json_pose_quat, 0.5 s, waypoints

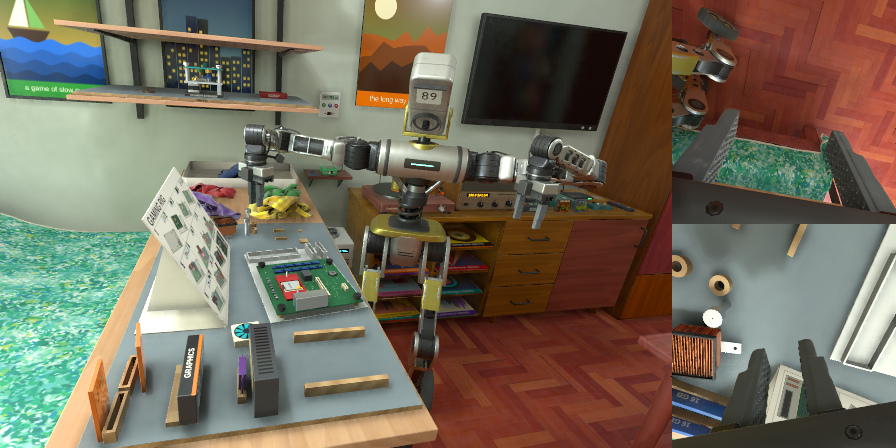R 281 -510 159, -1 0 -100, 50 87 0, 24. L 290 301 208, 0 0 -100, 92 38 0, 71. Base. Camera 1404 -118 558, -93 -11 -36, -15 99 8
{"right": {"position": [0.281, -0.510, 0.159], "rotation": [0.003, -0.257, -0.966, -0.001], "gripper": 0.024}, "left": {"position": [0.290, 0.301, 0.208], "rotation": [0.001, 0.556, 0.831, 0.001], "gripper": 0.071}, "base": [0.000, 0.000, 0.000]}

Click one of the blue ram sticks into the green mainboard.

{"right": {"position": [0.277, -0.588, 0.141], "rotation": [0.000, -0.661, -0.750, 0.000]}, "left": {"position": [0.291, 0.301, 0.208]}}
